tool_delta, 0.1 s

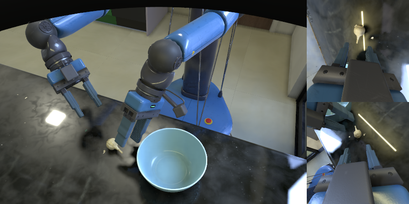R -175 484 432, 52 64 -57, -78 7 -63, 44. L -66 512 353, -40 81 -43, 56 58 59, 49. Camera 1422, -1 73 68, 100 1 0

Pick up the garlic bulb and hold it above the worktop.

R500500500 L497498520500500500467
